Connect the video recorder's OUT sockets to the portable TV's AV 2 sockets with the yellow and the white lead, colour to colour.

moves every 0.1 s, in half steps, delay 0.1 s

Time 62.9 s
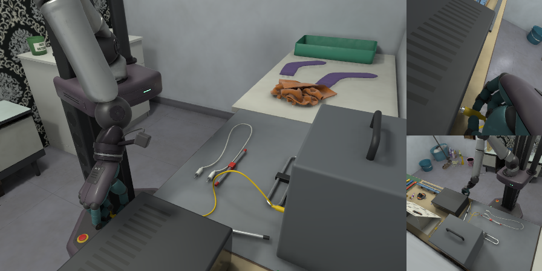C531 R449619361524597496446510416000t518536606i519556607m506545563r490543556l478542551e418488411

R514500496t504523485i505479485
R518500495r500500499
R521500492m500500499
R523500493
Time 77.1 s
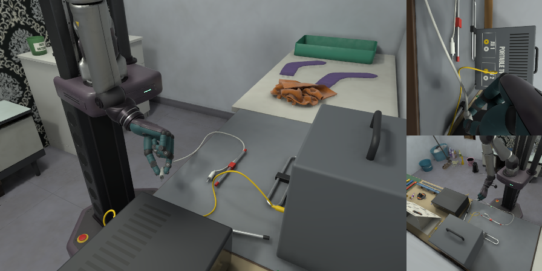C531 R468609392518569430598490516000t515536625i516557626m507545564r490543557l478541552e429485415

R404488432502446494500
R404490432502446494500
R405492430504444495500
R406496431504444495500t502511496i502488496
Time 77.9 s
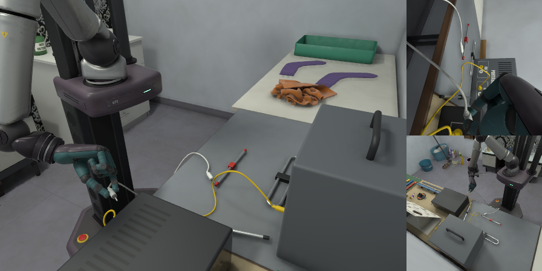C531 R441606370558567454573483566001t515535624i516556626m507545563r490543556l478542551e412496404

R457524436502452494500m500499502r500499502l501499502
R489538442502456494500m500500502r500499502
R516546448502462494500
R533542460501474496500
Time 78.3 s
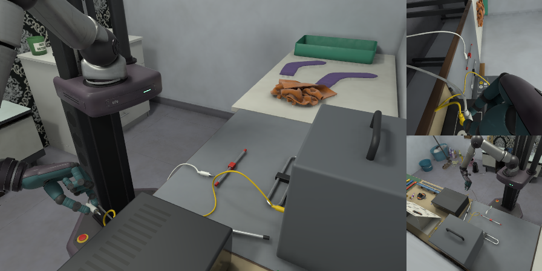C531 R435610361570566471553480582000t515535624i516557627m507544566r490542558l479541553e410510395

R536530472
R526516485
R514506494
hold
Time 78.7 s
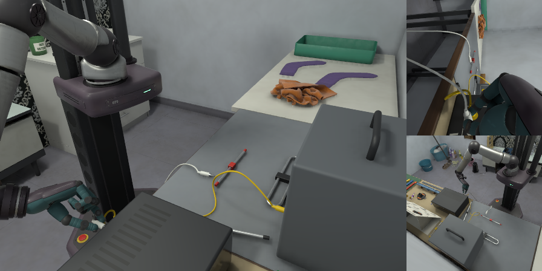C531 R440615357573565478545478586001t515535624i516557627m507545566r490542559l479541553e412516392

hold
hold
hold
R499498502
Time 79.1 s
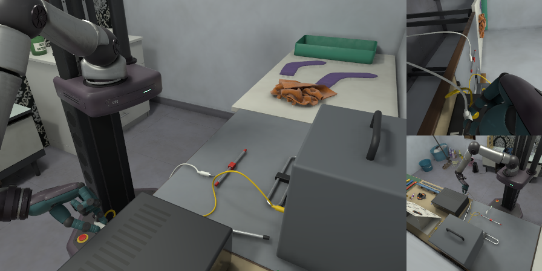C531 R441615356573565478546479586001t515535624i516557627m507545566r490542559l479541553e412516392

hold
hold
R501498504
hold
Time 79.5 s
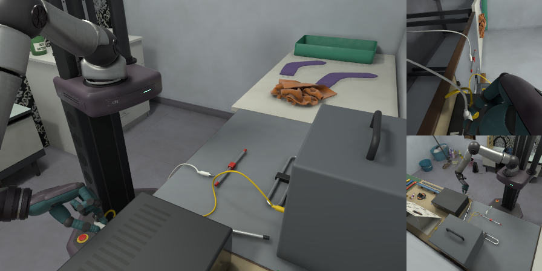C531 R441615356573565478546479586001t515535624i516557627m507545566r490542559l479541553e412516392

hold
hold
R499498502
hold
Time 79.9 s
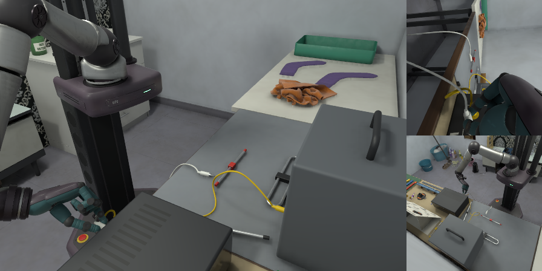C531 R441615357573565478546479586001t515535624i516557627m507545566r490542559l479541553e412516392

hold
R504496499
R509494499499500502500
R516494495
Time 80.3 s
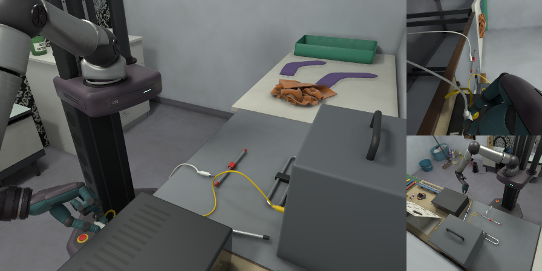C531 R441615356573565478546479586001t515535624i516557627m507545566r490542559l479541553e413515392

R519494493
R521496492
R519496493
R517498493
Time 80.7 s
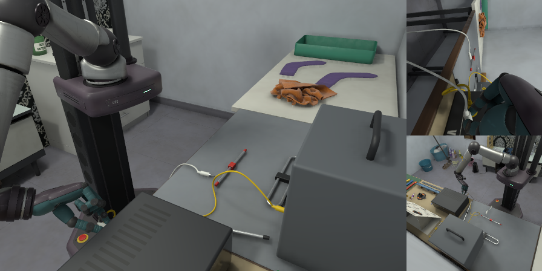C531 R444614355572566478546479586001t515535624i516557627m507545566r490542559l479541553e414515392

R514498494500500500500
hold
Rt499508498i501492497
R506498500500500500500t500509498i502490497
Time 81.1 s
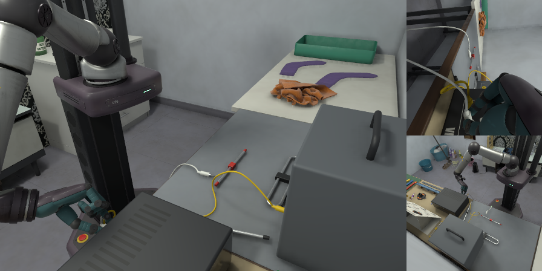C531 R446614354572566478546479586000t516535624i516557626m507545566r490542559l479541553e415516392

R504498501t500510497m500500499r500500499l500500499
Rt500512496i502489496m500500498r500501498l500501499
Ri502487495m500500497
Rt499509497i501490496m500500499
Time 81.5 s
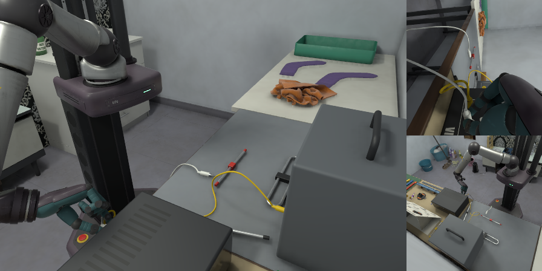C531 R446614354572566478546479586000t516536624i516556626m507545564r490543557l478541552e415516392

Rt500503499i500497499m500500501r500499500
Rt500499500i500502500r500499501l500499501
Rt500497500i500503500
Rt500495500i500505500
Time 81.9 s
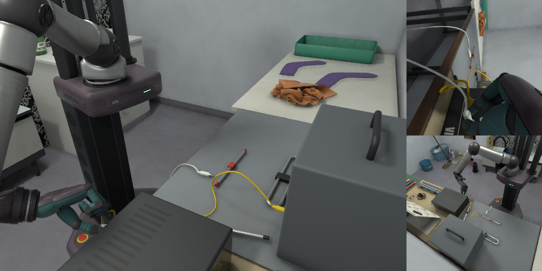C531 R446614354572566478546479586003t516534625i516558626m507545565r490542558l478541553e415516392

Rt499493500i499508500m500500502r500500503l500500502
Rt499497500i499505500m500497504r500500504l500500503
Rm500498505l500500503
Rm499500503r500500503l500500503
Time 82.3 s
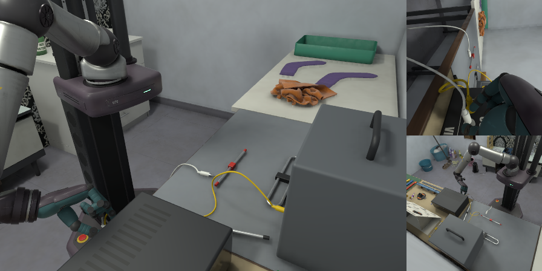C531 R446614354572566478546479586010t515529625i515565626m507542569r490542561l478541555e415516392

Rt500501500i500499499m499500502
Rm500500502r500500502
Rm500500502r500500502l501500501
R499500504m500500502
R494500505m500500502r500499501
R489502509m500501502l500499501
R484506512r500499501
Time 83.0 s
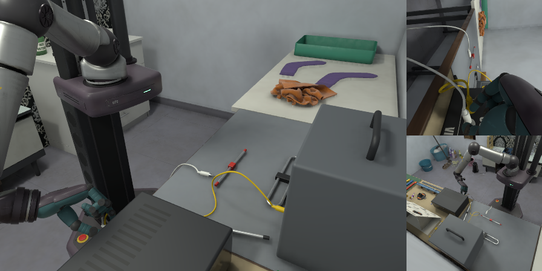C531 R446614354572566478546479586008t515530625i515564625m506543573r490541565l479540558e415516392

R479508514t500505500i500496500l500499501
R479508512
R482506511t500505500i500496500
Rt500505500i501496500
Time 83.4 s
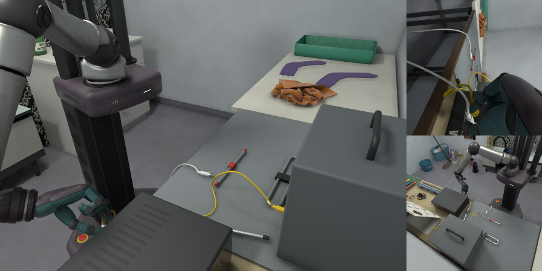C531 R443616356572566478546479586003t515534625i516560625m506544574r490540566l478539559e414516392

R494502506t500505500i501496500
Rt500505500i501496500
Rt500500499i500495500
Rt500500499i500495500
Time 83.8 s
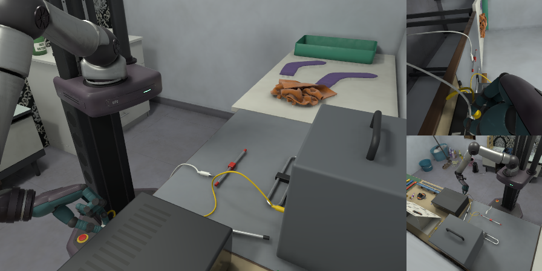C531 R442616356572566478546479586000t515537625i516558626m506544574r490540566l478539559e413516392

Ri501493499
R499498502i501493499
Rt500502500i501493499
Ri501493498
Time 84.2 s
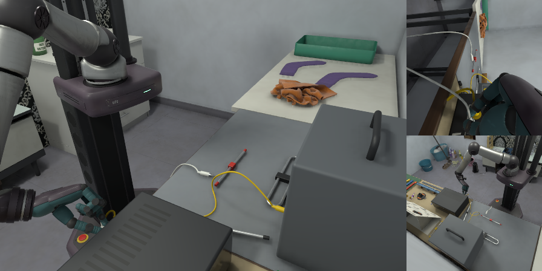C531 R442616356572566478546479586000t515534625i516554626m506544574r490540566l478539559e413516392

R502496501t501505499i501495499
R504494501t501511497i502491497m500500499r500500499l501500499
R509492499t501516495i502486495m500500497r500500497l501500497
R514492496t501517495i502484494
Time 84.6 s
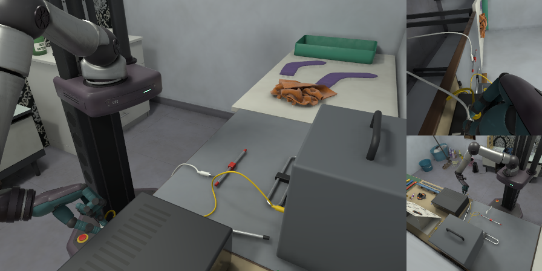C531 R442616356572566478546479586000t515534625i517552626m506544573r490540565l479539559e414516392

R521494494m500500497r500500497l501500497
R525496493m500500497r500500497l500500498
R528496492t501518494m500500497l500500498
R528498490t500519494i503486494m500500497r500500497l500500498
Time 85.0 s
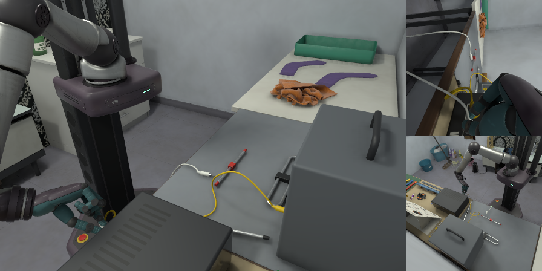C531 R443615356571567478546479586000t517534625i517550625m506544569r491540561l479539555e414515392

R526498491m500500497l500501498
Rm500500497r499501497l500501498
hold
Rm500500497r500501498l500501498
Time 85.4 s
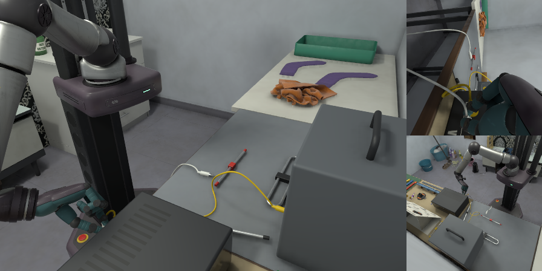C531 R444615355571567478546479586000t520535625i523551626m506544565r490541558l479540553e415515392

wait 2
Rm500501499r499501499l500501500
hold
R513502498
R511502499
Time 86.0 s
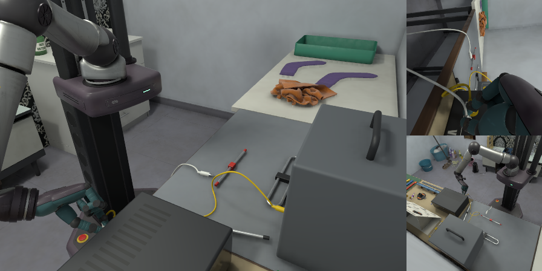C531 R444615355571567478546479586000t520535625i524551626m506545562r490542556l478542551e415515392

R506502502
R501502504
R498502506
R496502505
R498502506
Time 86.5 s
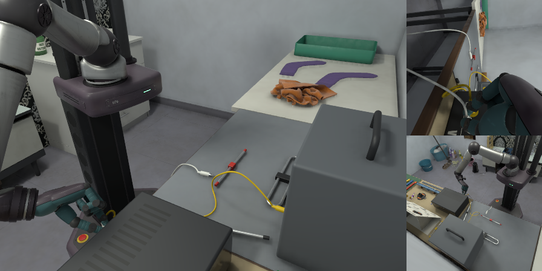C531 R444615355572566478546479586000t519535625i523551626m506545562r490542556l478542551e415515392

hold
Rr500501499
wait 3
R498500506499500497500
R498500506496500492500e482504498
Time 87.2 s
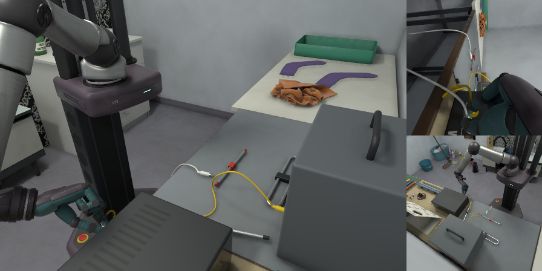C531 R444615356572566478546479586000t519535625i523551626m506545562r490543556l478542551e415515392

R498500506493502487500
R499498504492504485500
R501498504491504482500
R506496502493504483500
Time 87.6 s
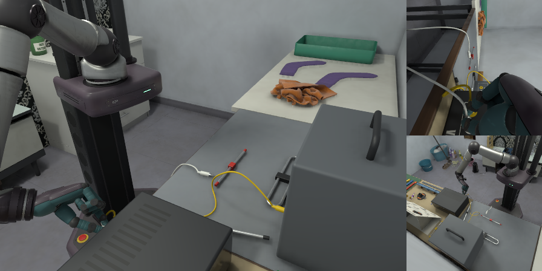C531 R444615356576560474546479586000t519535625i523551626m506545562r490543556l478542551e411516392

R511496499494502486500
R516496497
R518498495495500494500
R520498496
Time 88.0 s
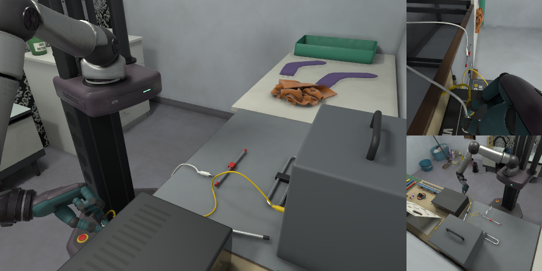C531 R444614355579555472546479586000t519535625i524551626m506545562r490543556l478542551e409517392

hold
hold
hold
hold
R511498499
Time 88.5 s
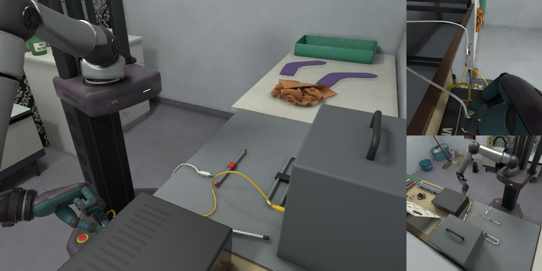C531 R444614355579555471546479586000t519536625i524551626m506545562r490543556l478542551e409517392

R508498500
R503500503
R498500506
R496500507
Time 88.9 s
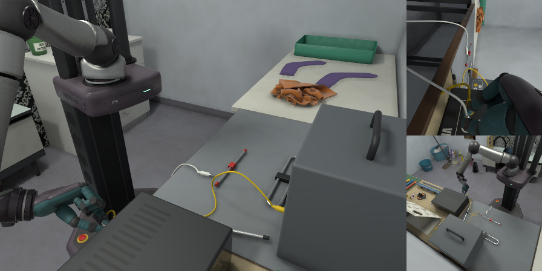C531 R444614355579554471546479586000t519535625i524551626m506545562r490543556l478542551e409517392

R494500506
hold
hold
hold
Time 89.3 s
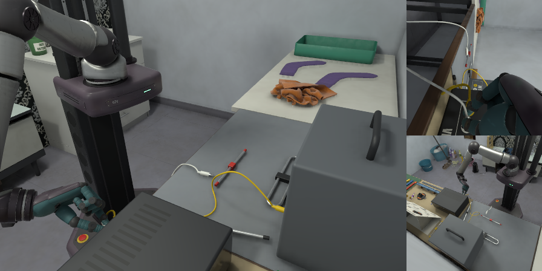C531 R444614356579554471546479586000t518536625i523551626m506545562r490543556l478542551e409517392

hold
hold
R498498506t499514496i496487495m500500501r500500501
Rt498505498i494497498m500499506r500499502l501498503
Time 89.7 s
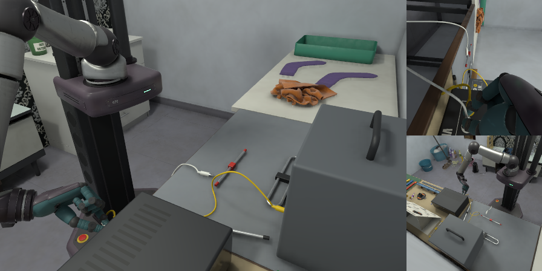C531 R444614356579554471546479586000t517536625i523551626m506545562r490543556l478542551e408517392

Rt498496499i494508499m500501508r500498506l501499505
R501498503t499493499i496514500m500499509r500498509l501498507
Rt500493499i497517499m500500506
R502498501t500496500i498508499m500500502l500499503
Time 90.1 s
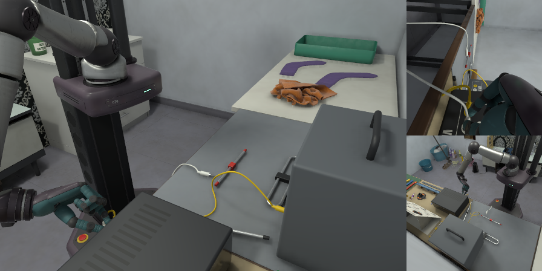C531 R444614356579554471546479586007t515531624i516561626m506544572r490540564l479540557e408517392

R495492503m500500502
R486480506t500496500i500503500l500500501
R469462513502502501500t500496500
R460446521504506499500
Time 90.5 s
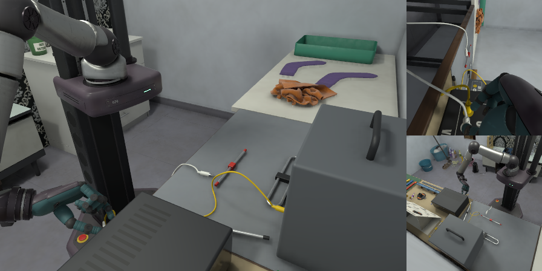C531 R443613356579554471546479586014t515527624i515568625m506544575r490540566l478539559e408516393

R468444530511516497500
R486452538520528496500
R502462540525536495500
R513470544527540494500
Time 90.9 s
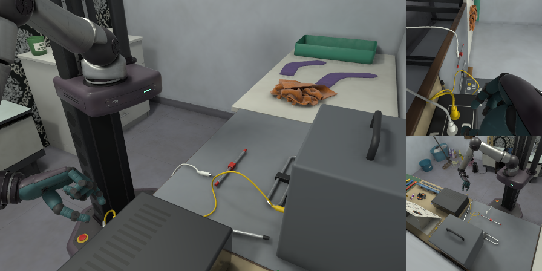C531 R438605360577555468553473580017t515525624i515570625m506544575r490540566l478539560e406508397

R518474543529540494500
R518476543529540494500
R517478539526536496500
R514480534523532495500
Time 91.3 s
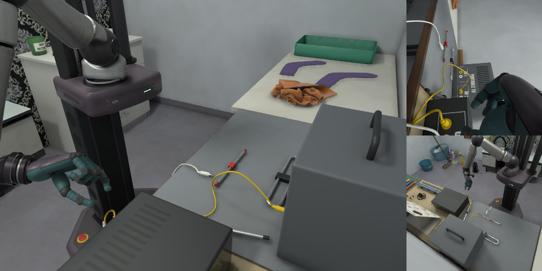C531 R441602366571558460568460562017t515525624i515570625m506544575r490540566l478539560e406501401

R512484527518524497500
R509490519511518497500
R505494512507510498500
hold
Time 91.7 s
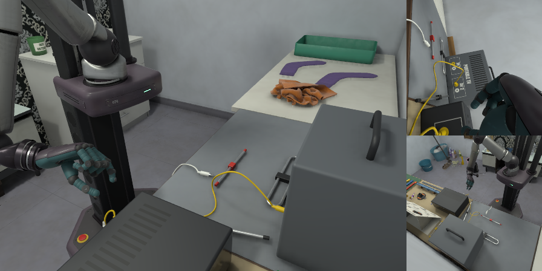C531 R443599370566561456574454548017t515525624i515570625m506544575r490540566l478539560e406498404

hold
hold
hold
Rt500496501i499505501
Rt500485502i499517502
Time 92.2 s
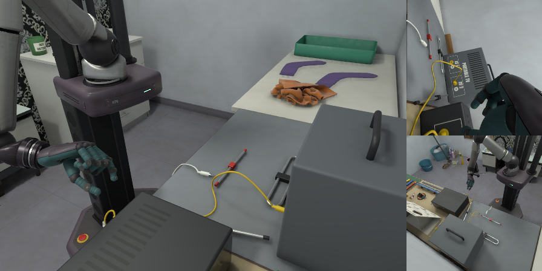C531 R443599370566561456575453547019t515524624i515571625m506544575r490540566l478539560e406497404

Rt500473501i500528500
Rt500470498i501527498
Rt500478497i501519497
hold
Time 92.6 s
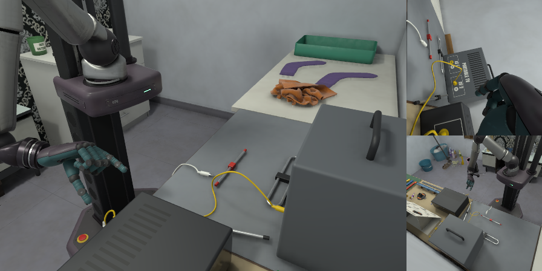C531 R443599370566561456575453547066t515492624i515603625m506544575r490540566l478539560e406497404

hold
hold
R505498504502502501500t500505501i500495501
R510498507504506499500t500515501i500488501
R520496515509514499500t500515500i500488501
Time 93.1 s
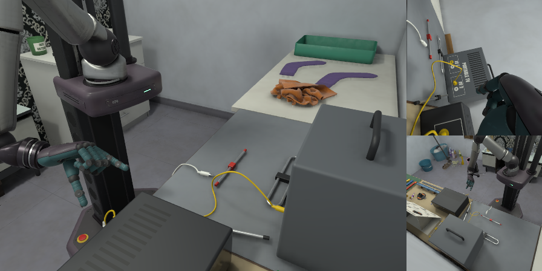C531 R443599370566561456575452546061t515495624i515597626m506544575r490540566l478539560e406497404

R531496520516522497500t500512495i500492498
R543496528520530496500t500510490i500492489
R552496533525536495500t501511484i501489483
R558496535529540494500t501510487i501490485
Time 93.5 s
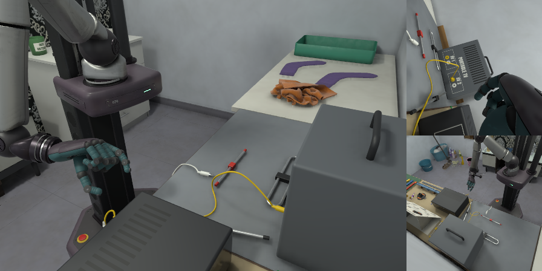C531 R449599373561564453579447530036t516512614i516582616m506544575r490540566l478539560e408494406

R560494536529542494500t501512492i501490492
R562496536529542494500t501510497i501490498
R562494536529542494500t501511499i501488499
R561496538531542495500t500500499i500499499m500500499
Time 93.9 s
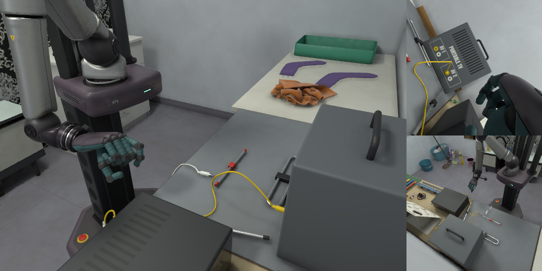C531 R458599378552570451581442503016t517525606i517568608m506544575r490540566l478539560e412490409

R559494538531542495500t500497500i501496500
R559496538531544495500t500500501i500499500
R558496537529544494500t500500499i501493498m500500498r500500499l501500499
R556500536529544494500t500502500i500498500m500500501r500500501l501500500
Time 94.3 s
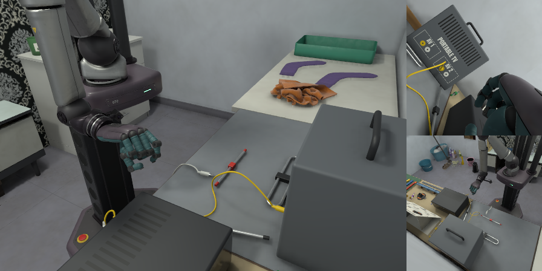C531 R468598384543577452577441475014t517525607i518565607m506544573r490540566l479539559e418487412

R554500536529542494500t500502499m500500501r500500501
R549504536529542494500t500506499i500497499m500500499r500500499l500500499
R547506536529542494500t501504500i500500501m499500500r501500500l500499500
R543508537531544495500t500503499i500497499r500500499l500500499
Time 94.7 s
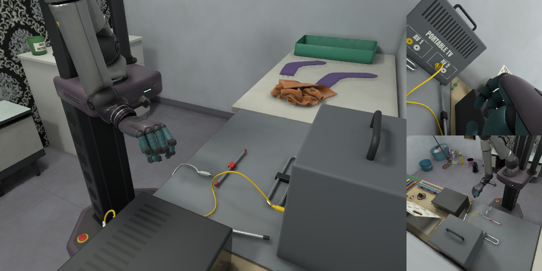C531 R476599389536582456566445450009t517529606i518562607m506544573r490540565l479539559e425485414

R541510536531544495500t500500501i499502501m500500501r500500501l500500501e549494518
R539512535529544494500
R537514537529544494500
R534516538529544494500i500501500
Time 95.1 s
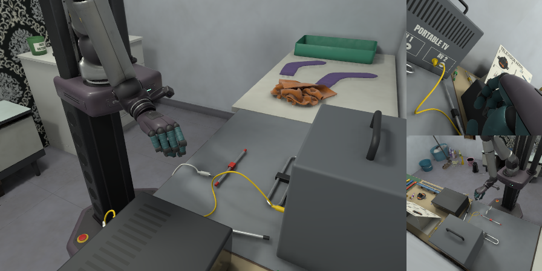C531 R482601394529588462550453428009t517530606i518564608m506544574r490540566l479539560e433484417

R532518537531542495500
R530518539531542495500
R530520537531542495500
R530520537531544495500
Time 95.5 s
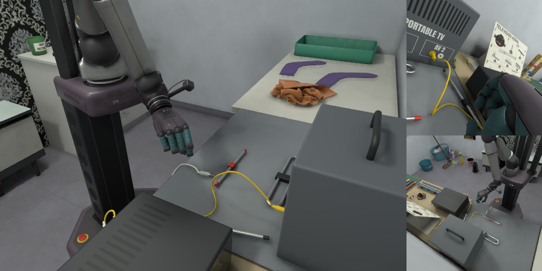C531 R488604400524593471531464412010t517530607i518565608m506544574r490540566l479539560e440484419

R530520537531544495500
R530522539531544495500
R532524539529544494500
R533530542529542494500e535526488
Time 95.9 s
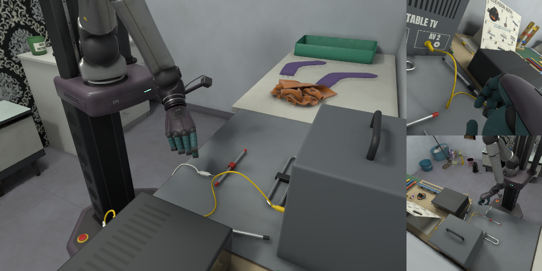C531 R493608406521596481508479403010t517530607i518565608m506544574r490540566l479539560e446486421

R535538542529542494500
R536548545528538496500
R534554544525534495500
R530548539520526498500
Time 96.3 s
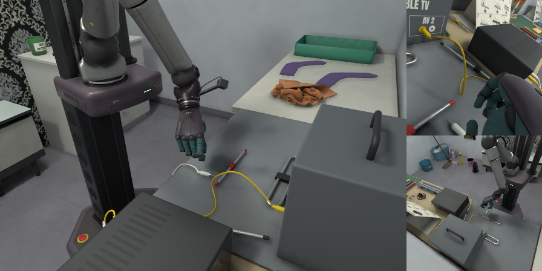C531 R499615413521597491487494401010t517530607i518565608m506544574r490540566l479539560e453492417

R520538529513518498500
R512522516
R506510508503506499500
hold
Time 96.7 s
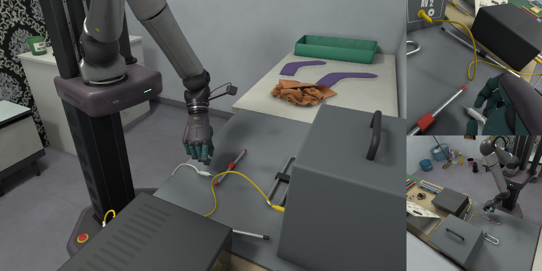C531 R502620417522597495479499402010t517530607i518565608m506544574r490540566l479539560e458497415

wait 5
R496500499
hold
hold
hold
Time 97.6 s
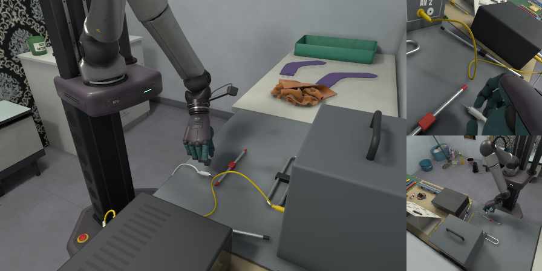C531 R502620417522597495478499402010t517530607i518565608m506544574r490540566l479539560e458497415

R497502497500502500500
R491506495500504500500
R485516489500510500500
R478524485501514498500
